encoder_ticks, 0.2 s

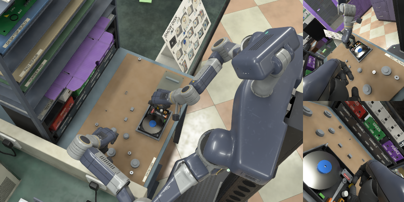R joints 48 42 -119 113 -7 -80 71, 393 -66 913, 12 -9 -99, 98 16 10, 0, tips 18 35 106, 19 55 109, 6 44 67, -10 41 60, -22 41 54. L joints 56 71 -78 75 105 -92 -82, 470 248 1041, 0 0 -100, 18 98 0, 10, tips 17 -29 106, 18 -65 107, 6 -43 74, -10 -40 66, -21 -39 60. Torso joints 692. Base. Camera 129 654 2359, 18 -45 -88, -90 -42 3
2593,2527,695,3329,1970,1138,2860,0,18,35,106,19,55,109,6,44,67,-10,41,60,-22,41,54,2684,2853,1164,2900,3241,1002,1115,10,17,-29,106,18,-65,107,6,-43,74,-10,-40,66,-21,-39,60,692,0,0,2048

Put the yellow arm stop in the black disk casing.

2604,2530,677,3324,1953,1157,2872,0,18,38,105,19,51,107,6,44,67,-10,41,61,-21,41,53,2684,2852,1164,2900,3241,1002,1115,10,17,-29,106,17,-64,107,6,-43,74,-10,-40,66,-21,-39,59,692,0,0,2048
